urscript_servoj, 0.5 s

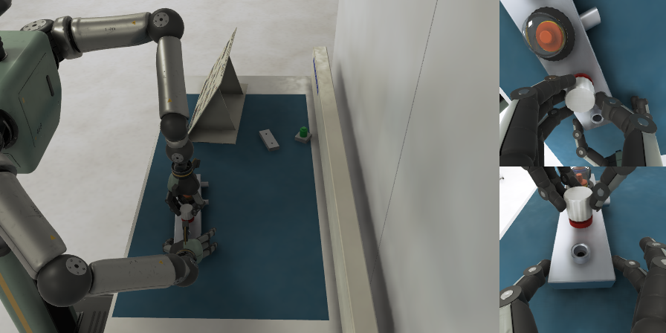R joints 60 44 -103 86 -21 33 125, 466 -58 933, -10 86 -50, 99 11 1, 75, tips 0 -49 145, 23 78 145, 0 44 146, -23 79 145. L joints 101 6 -129 100 -52 4 -22, 459 26 981, 0 1 -100, 91 -41 -1, 34, tips 0 24 145, 23 -18 145, 0 -28 147, -23 -18 145. Torso joints 907. Base. Camera 687 -1052 2095, -3 75 -66, 100 2 -1
servoj([1.0418, 0.7743, -1.7942, 1.4933, -0.3681, 0.5749, 2.1875]) # right
rq_move(103) # right
set_thumb([0.000, -0.049, 0.145]) # right
set_index([0.023, 0.078, 0.145]) # right
set_middle([0.000, 0.044, 0.146]) # right
set_ring([-0.023, 0.079, 0.145]) # right
servoj([1.7544, 0.0975, -2.2488, 1.7495, -0.8997, 0.0734, -0.3840]) # left
rq_move(186) # left
set_thumb([0.000, 0.024, 0.145]) # left
set_index([0.023, -0.018, 0.145]) # left
set_middle([0.000, -0.028, 0.147]) # left
set_ring([-0.023, -0.018, 0.145]) # left
set_torso([0.907])
set_base([0.000, 0.000, 0.0000])

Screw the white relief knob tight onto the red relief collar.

servoj([1.0467, 0.7749, -1.7952, 1.4952, -0.3737, 0.5784, 2.1881]) # right
rq_move(134) # right
set_thumb([0.000, -0.039, 0.145]) # right
set_middle([0.000, 0.024, 0.144]) # right
set_ring([-0.023, 0.078, 0.145]) # right
servoj([1.7660, 0.0807, -2.2703, 1.7520, -0.8786, 0.0765, -1.4916]) # left
rq_move(216) # left
set_thumb([0.000, 0.017, 0.143]) # left
set_middle([0.000, -0.013, 0.144]) # left
set_torso([0.906])
set_base([0.000, 0.000, -0.0001])
